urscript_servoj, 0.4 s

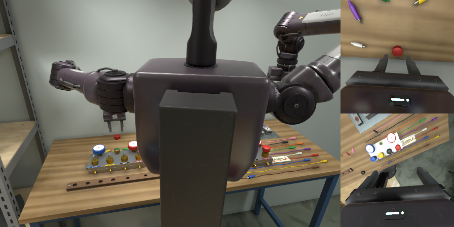R joints -12 133 25 117 -75 40 137, 405 -313 344, 0 0 -100, 0 -100 0, 110. L joints 88 60 -111 77 -59 -3 126, 554 437 59, 19 6 -98, -31 95 0, 50. Torso joints 774. Base. Camera -507 -3 673, 90 12 -42, 14 -99 1
servoj([-0.2086, 2.3164, 0.4377, 2.0470, -1.3033, 0.6983, 2.3946]) # right
rq_move(0) # right
servoj([1.5433, 1.0489, -1.9315, 1.3405, -1.0251, -0.0476, 2.2004]) # left
rq_move(138) # left
set_torso([0.774])
set_base([0.000, 0.000, 0.0000])

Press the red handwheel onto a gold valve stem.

servoj([-0.2095, 2.3167, 0.4375, 2.0464, -1.3030, 0.6982, 2.3945]) # right
servoj([1.5285, 1.0450, -1.9313, 1.3359, -1.0089, -0.0534, 2.1999]) # left
set_base([0.000, 0.000, 0.0001])
